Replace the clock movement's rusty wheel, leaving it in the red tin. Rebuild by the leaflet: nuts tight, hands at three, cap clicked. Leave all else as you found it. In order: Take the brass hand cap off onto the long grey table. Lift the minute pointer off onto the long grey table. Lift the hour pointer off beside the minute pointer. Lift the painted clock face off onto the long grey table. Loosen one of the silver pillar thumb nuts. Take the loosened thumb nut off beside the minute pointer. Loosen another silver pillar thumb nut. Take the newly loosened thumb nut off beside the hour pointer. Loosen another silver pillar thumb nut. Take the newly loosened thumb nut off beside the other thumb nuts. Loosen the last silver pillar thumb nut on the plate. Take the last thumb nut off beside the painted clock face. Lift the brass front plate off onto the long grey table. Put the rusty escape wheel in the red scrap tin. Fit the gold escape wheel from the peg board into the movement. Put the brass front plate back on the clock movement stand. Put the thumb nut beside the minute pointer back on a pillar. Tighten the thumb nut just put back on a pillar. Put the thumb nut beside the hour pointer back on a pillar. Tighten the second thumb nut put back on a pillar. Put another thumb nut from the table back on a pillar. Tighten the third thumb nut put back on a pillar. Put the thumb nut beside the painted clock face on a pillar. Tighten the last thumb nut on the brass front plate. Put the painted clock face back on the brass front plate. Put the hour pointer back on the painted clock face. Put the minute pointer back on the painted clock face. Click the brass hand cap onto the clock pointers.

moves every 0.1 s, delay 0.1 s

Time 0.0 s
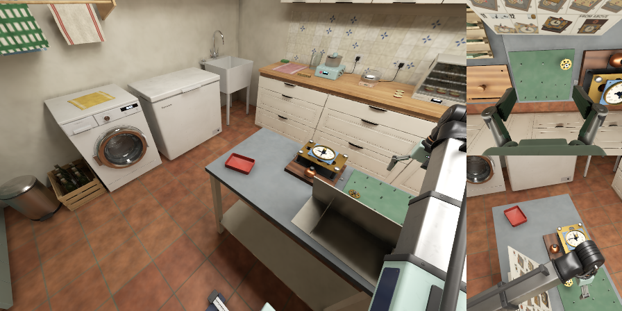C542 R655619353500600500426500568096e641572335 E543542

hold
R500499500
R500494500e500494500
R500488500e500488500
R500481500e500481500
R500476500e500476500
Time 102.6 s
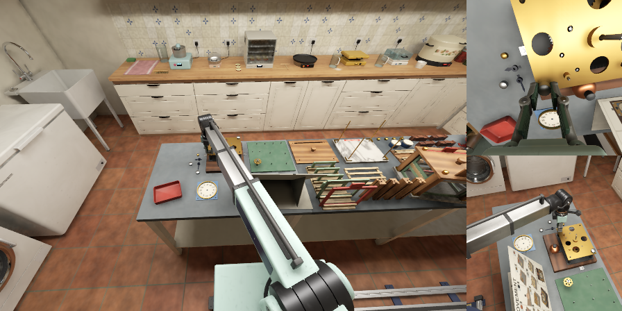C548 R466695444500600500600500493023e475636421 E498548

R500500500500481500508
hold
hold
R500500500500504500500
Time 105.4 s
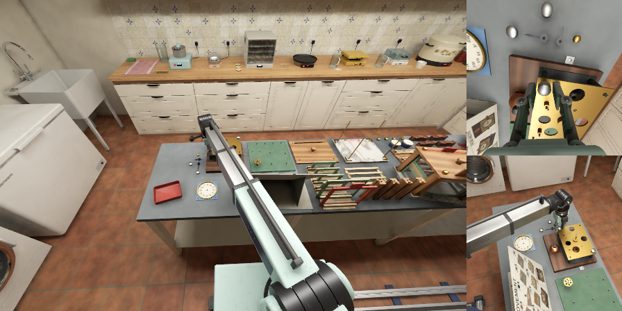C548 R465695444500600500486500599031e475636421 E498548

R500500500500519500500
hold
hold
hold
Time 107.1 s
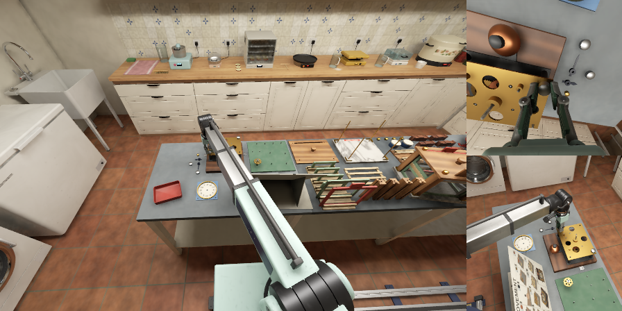C548 R466695444500600500414500448023e475636421 E498548

R500500500500428500500
R500500500500427500500
R500500500500427500500
R500500500500427500500
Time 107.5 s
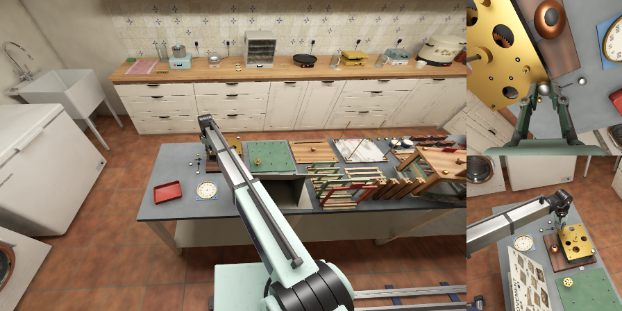C548 R465695444500600500486500401023e475636421 E498548

R500500500500428500500
R500500500500427500500
R500500500500427500500
R500500500500429500500
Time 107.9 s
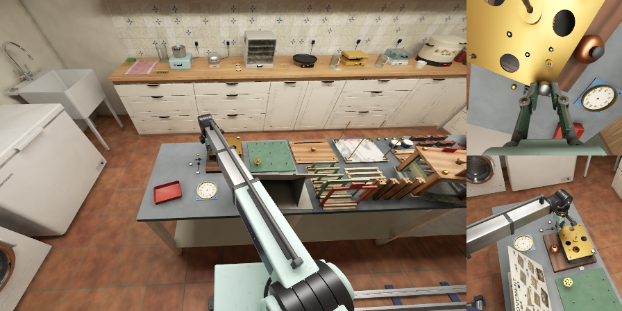C548 R466695444500600500560500420023e475636421 E498548

R500499500500437500500
R500498499500447500500
R500496499500459500500
R500496500500469500500
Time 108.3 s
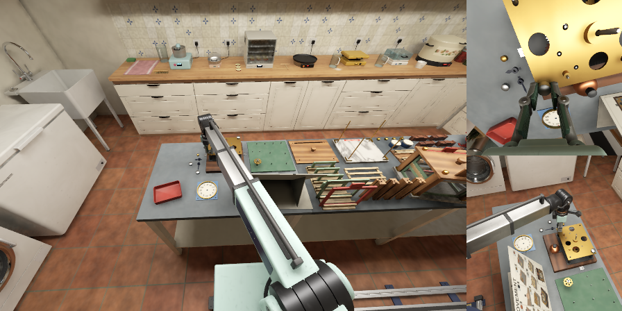C548 R466695443500600500600500493023e475636421 E498548

R500497500500481500500
hold
hold
hold
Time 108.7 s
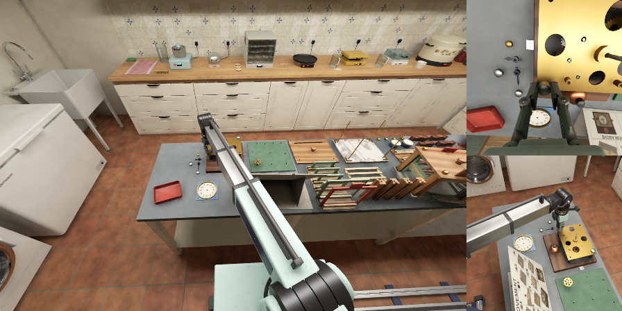C548 R466694443500600500599500516023e475635421 E498548

hold
R500493500500504500500
R499486499500512500500
R494482497500530500500
R487483494500547500500
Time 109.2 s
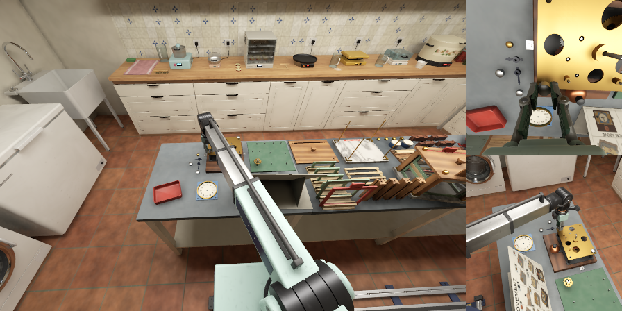C548 R465691443500600500600500507023e475632420 E498548

R476486490500559500500
R467489485500563500500
R459494481500562500500
R456498480500560500500
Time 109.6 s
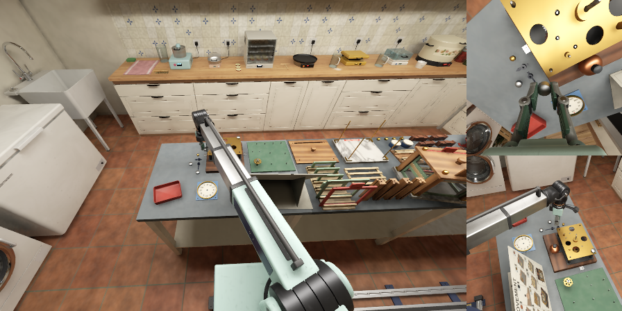C548 R458686440500600500586500449023e469629418 E498548

R459502481500560500500
R463506483500562500500
R469511486500564500500
R473516488500565501500
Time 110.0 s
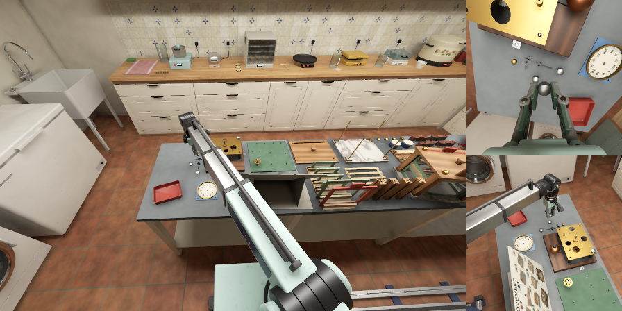C548 R444686433500600500528500404023e456629412 E498548

R478521490500566501500
R481526491500566500500
R486532493500565500500
R489537495500565500500
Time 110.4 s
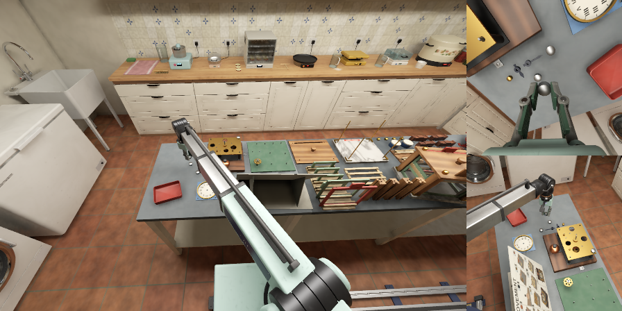C548 R434695429500600500441500419023e447638408 E498548

R493540497500563500500
R497541498500558500500
R499535499500542501500
R500528500500525501500
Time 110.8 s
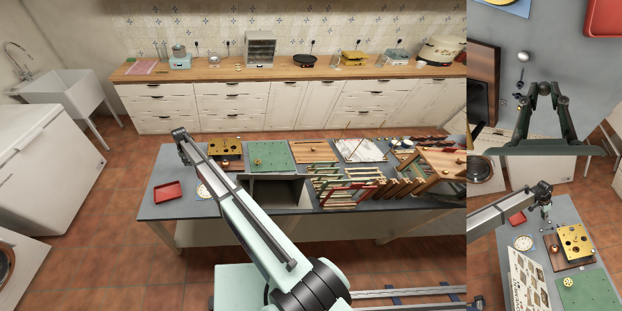C548 R432709428501600500402501480023e445650407 E498548

R500521500500511500500
R500518500500504500500
R500512500
hold
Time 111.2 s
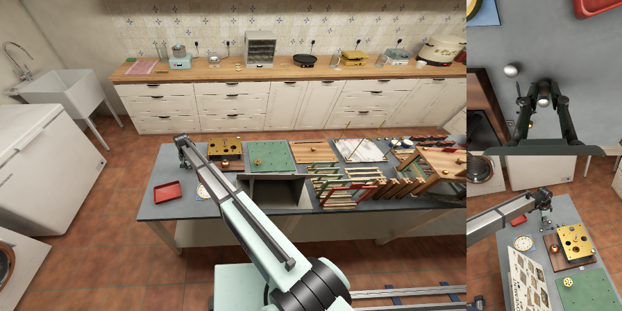C548 R432717428500600500400500495023e445656408 E498548

hold
hold
hold
R500501500500500500513
hold
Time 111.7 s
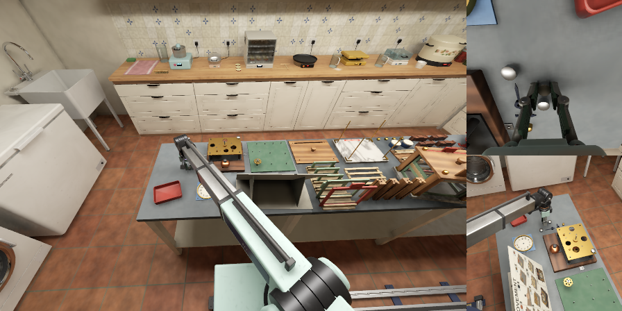C548 R432718428500600500400500495025e445656408 E498548

hold
hold
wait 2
R500489500
R500476500500503500500
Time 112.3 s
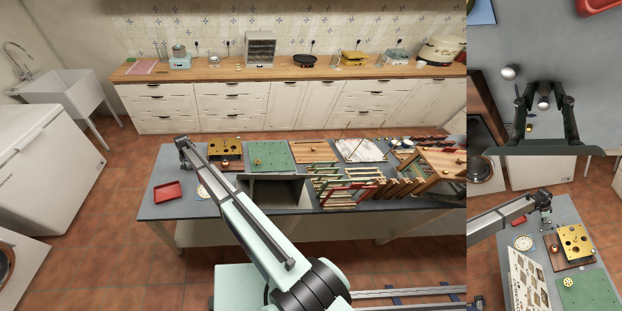C548 R432718428500600500400500495036e445656408 E498548

R500457500500514500500
R501444500500527500500
R505435503500539500500
R512433508500547500500
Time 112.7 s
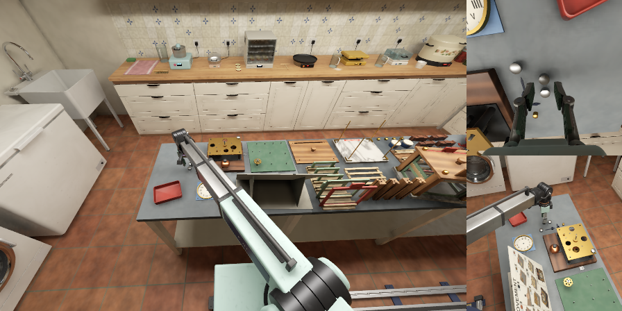C548 R432705428500600500400500510036e446645407 E498548

R526440516500553500500
R538451524500555500500
R550468532500554500500
R557483536499550500500
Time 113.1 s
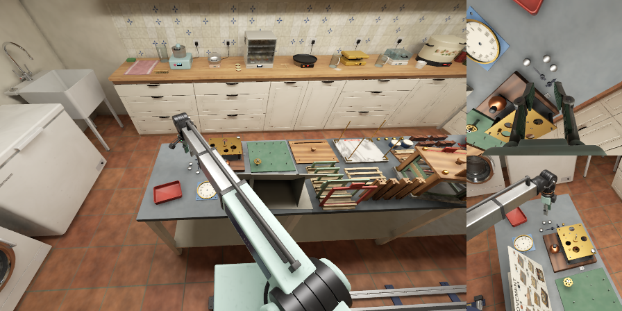C548 R440683433500600500425500566036e453626411 E498548

R561493538499547500500
R562498539500544500500
R562500539500543499500
R562500539500543499500
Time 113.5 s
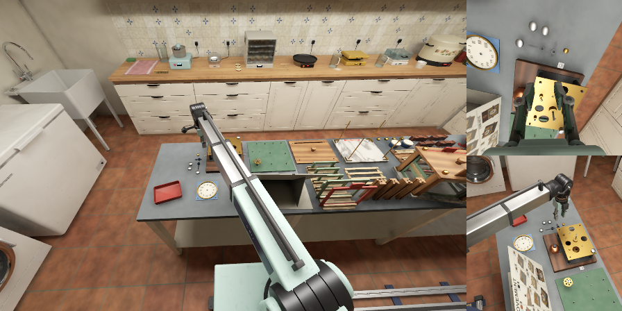C548 R460679446499600500475500597036e471622423 E498548

R562501539500543499500
R562500539501542500500
R562501539501541500500
R562502539500540500500
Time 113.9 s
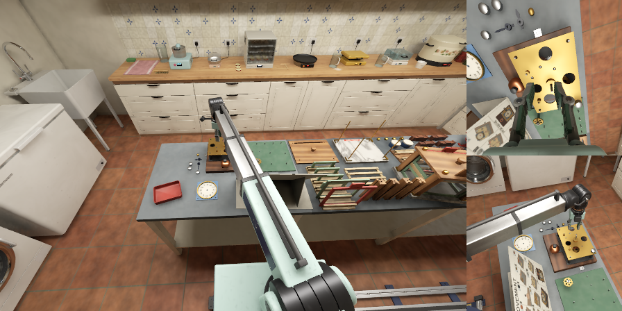C548 R485679462500600500533500594036e495622439 E498548

R560508538500541499500
R556516535500543499500
R543526527500544499500
R528533518500541500500
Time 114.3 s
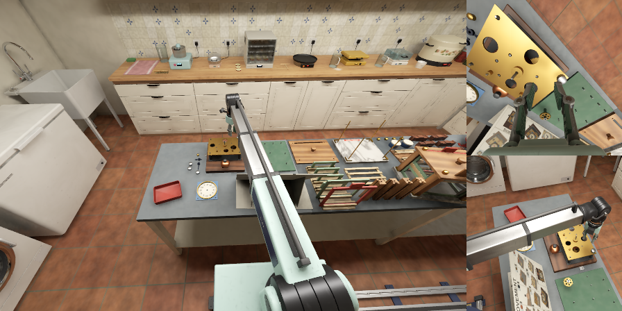C548 R506683475500600500576500565036e512627451 E498548

R514533509500528500500
R505529503501514500500
R502519500
R500511499501501499464
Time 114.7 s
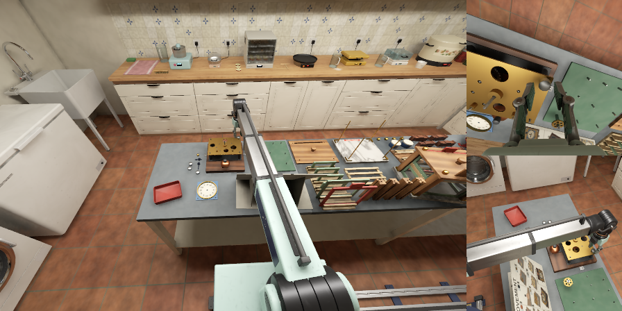C548 R511693478500600500592501539036e515634454 E498548

R500505500
hold
hold
hold
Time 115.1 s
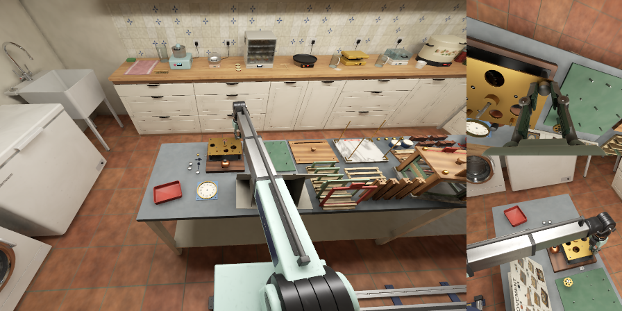C548 R512696478500600500593499538023e515637453 E498548

hold
R500500500500475500500
R500500500500450500500
R500500500499433500500
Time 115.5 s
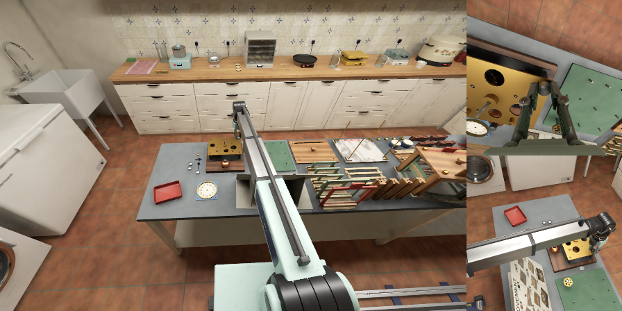C548 R512696478500600500585499552023e515637453 E498548

R500500500499429500500
R500500500500428500500
R500500500500427500500
R500500500500427500500
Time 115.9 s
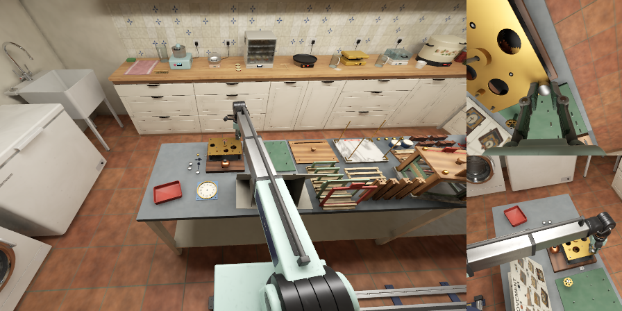C548 R512696478500600500526500596023e515637453 E498548

R500500500500427500500
R500500500500427500500
R500500500500427500500
R500500500500428500500
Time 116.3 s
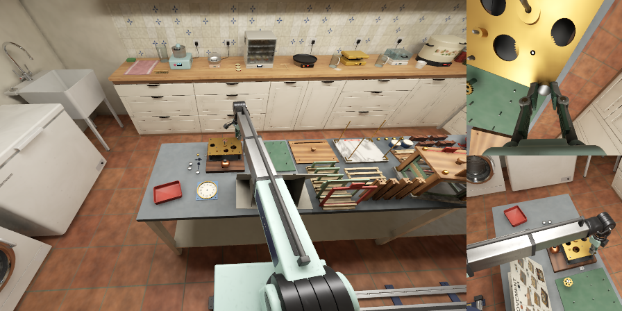C548 R512696478500600500432500574023e515637453 E498548

R500500500500428500500
R500500500500428500500
R500500500500427500500
R500500500500427500500
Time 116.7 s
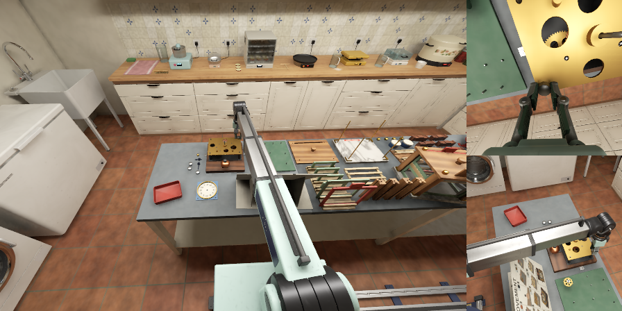C548 R512696478500600500400500494023e515637453 E498548

R500500500500427500500
R500500500500427500500
R500500500500427500500
R500500500500428500500
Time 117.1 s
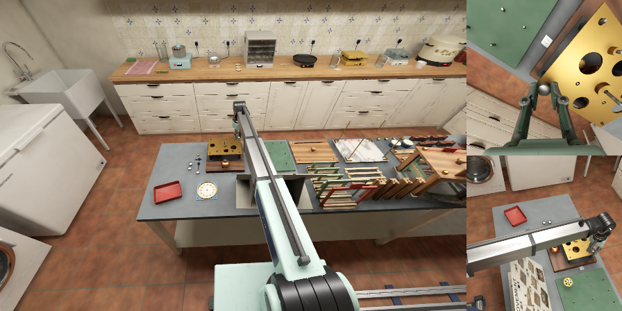C548 R512696478500600500442500418023e515637453 E498548

R500500500500428500500
R500500500500427500500
R500500500500427500500
R500500500500427500500
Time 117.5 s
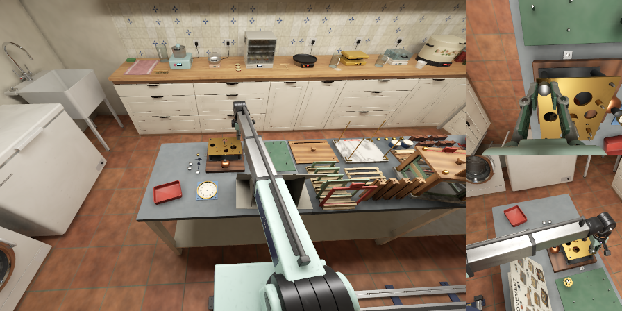C548 R512695478500600500516500401023e515637454 E498548

R500500500500429500500
R500500500500437500500
R500500500500447500500
R500500500500458500500
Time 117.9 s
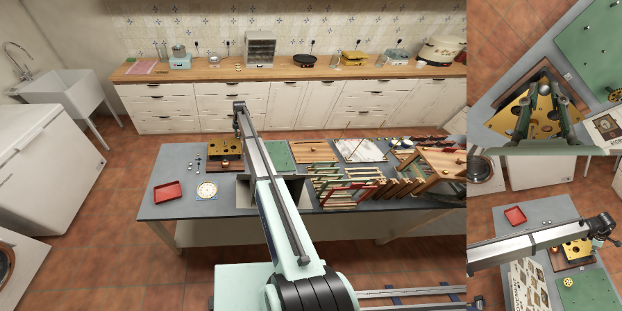C548 R512695478500600500589500455023e515637454 E498548

R500500500500468500510
R500500500500481500508
hold
hold
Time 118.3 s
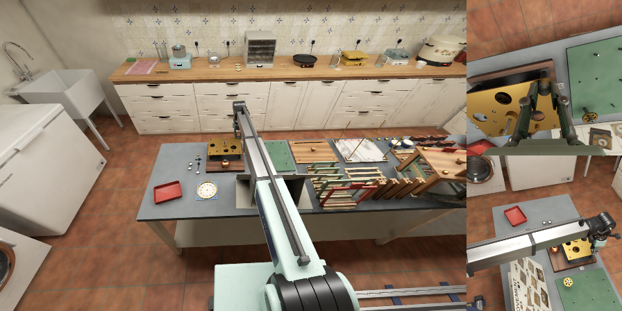C548 R512695478500600500599500490031e515637454 E498548

R500500500500504500500
R500500500500525500500
R500500500500548500500
R500500500500565500500
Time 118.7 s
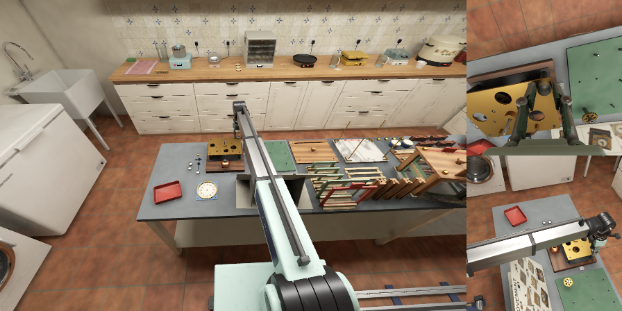C548 R512695478500600500597500474031e515637454 E498548

R500500500500571500500
R500500500500572500500
R500500500500572500500
R500500500500573500500
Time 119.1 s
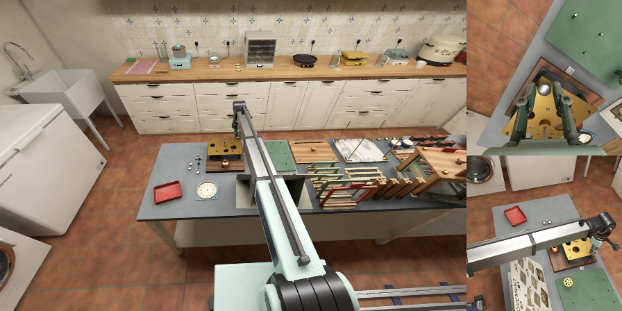C548 R512695478500600500543500410031e515637454 E498548

R500500500500573500500
R500500500500573500500
R500500500500572500500
R500500500500572500500
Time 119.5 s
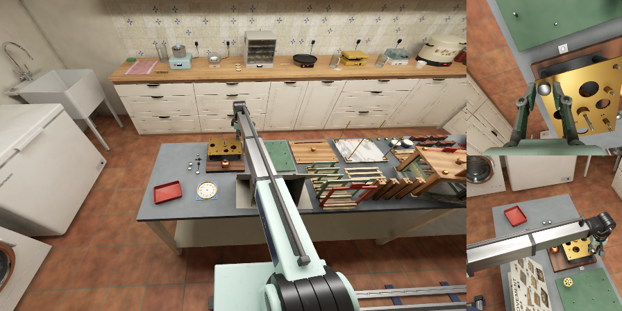C548 R512695478500600500457500410031e515637453 E498548

R500500500500573500500
R500500500500573500500
R500500500500573500500
R500500500500572500500
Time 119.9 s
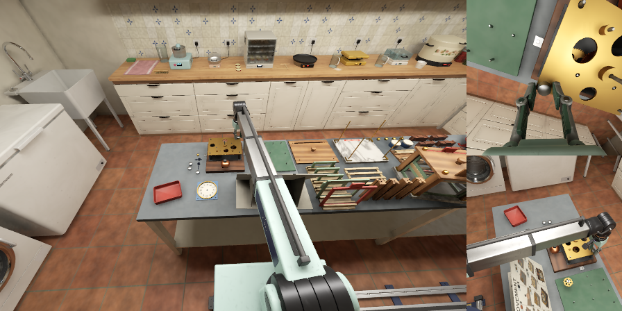C548 R512695478500600500403500477031e515637453 E498548

R500500500500572500500
R500500500500572500500
R500500500500573500500
R500500500500573500500
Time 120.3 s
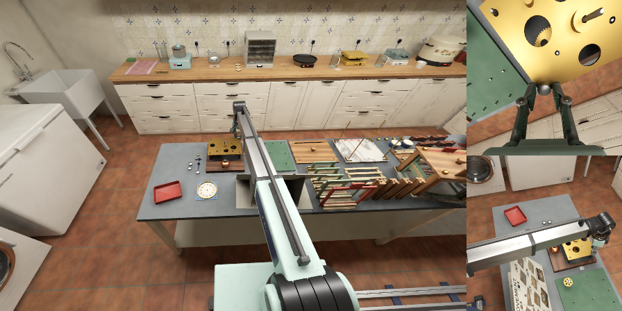C548 R512695478500600500421500561031e515637453 E498548

R500500500500571500500
R500500500500563500500
R500500500500553500500
R500500500500542500500
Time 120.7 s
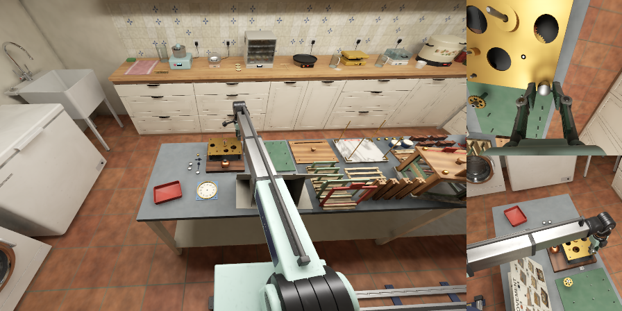C548 R512695478500600500492500600031e515637453 E498548

R500500500500532500469
R500500500500519500500
hold
hold
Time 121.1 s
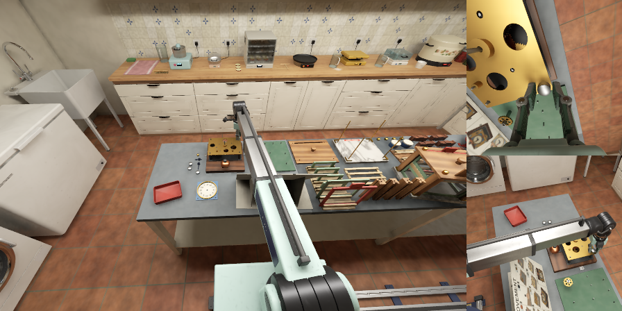C548 R512695478500600500527500596025e515637454 E498548

hold
hold
R500500500500475500500
R500500500500450500500
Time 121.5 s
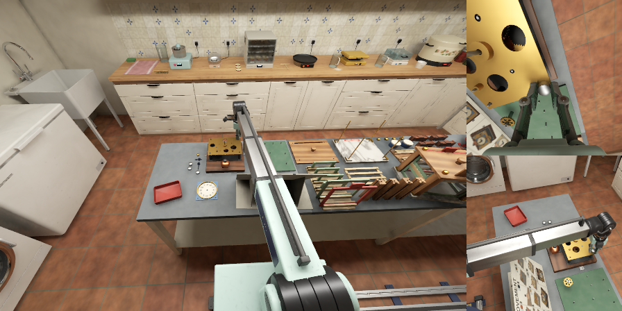C548 R512695478500600500527500596023e515637453 E498548

R500500500500433500500
R500500500500429500500
R500500500500428500500
R500500500500428500500
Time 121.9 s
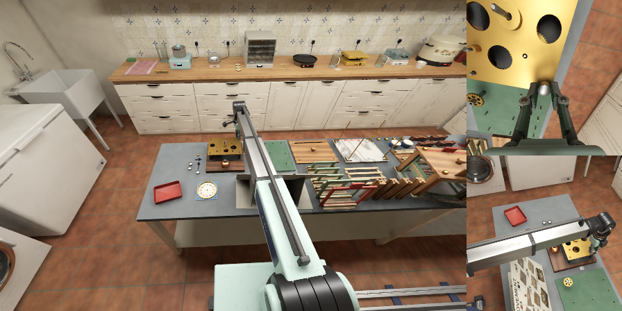C548 R512695478500600500461500592023e515637453 E498548

R500500500500427500500
R500500500500427500500
R500500500500427500500
R500500500500428500500
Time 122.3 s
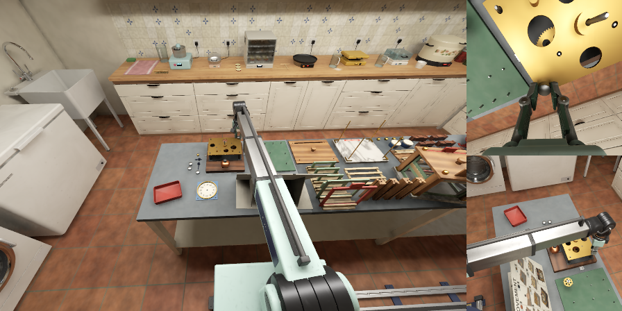C548 R512695478500600500404500527023e515637453 E498548

R500500500500428500500
R500500500500427500500
R500500500500427500500
R500500500500427500500
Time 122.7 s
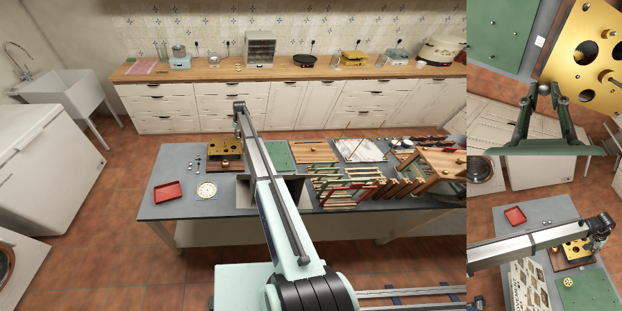C548 R512695478500600500426500433023e515637453 E498548

R500500500500427500500
R500500500500427500500
R500500500500428500500
R500500500500428500500
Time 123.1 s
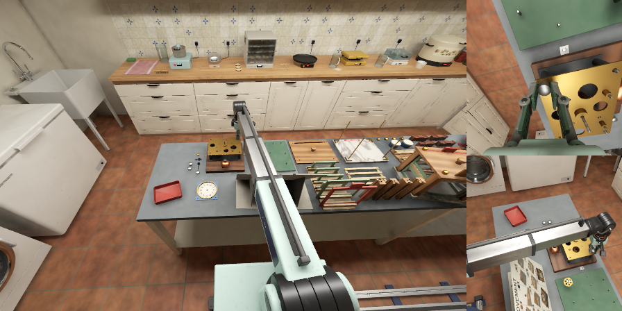C548 R512695478500600500506500400023e515637453 E498548

R500500500500427500500
R500500500500429500500
R500500500500437500500
R500500500500447500500
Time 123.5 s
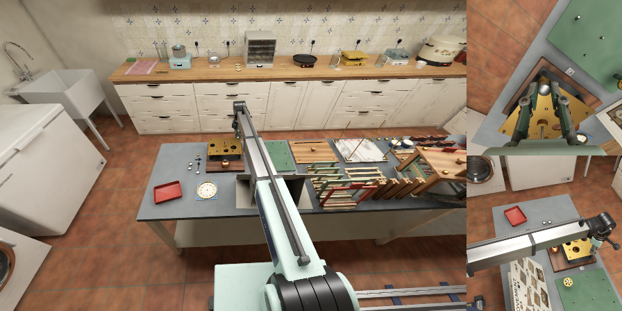C548 R512695478500600500580500440023e515637454 E498548

R500500500500458500500
R500500500500468500510
R500500500500481500508
hold
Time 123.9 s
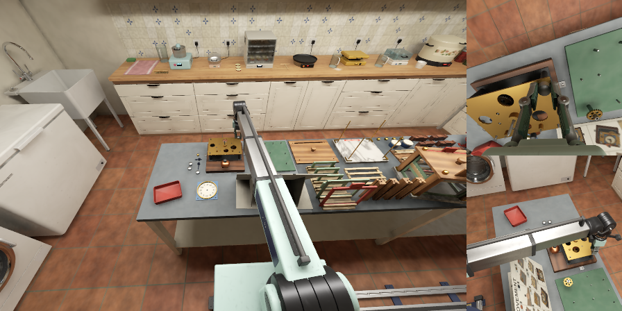C548 R512695478500600500599500486025e515637454 E498548

hold
R500500500500504500500
R500500500500525500500
R500500500500548500500
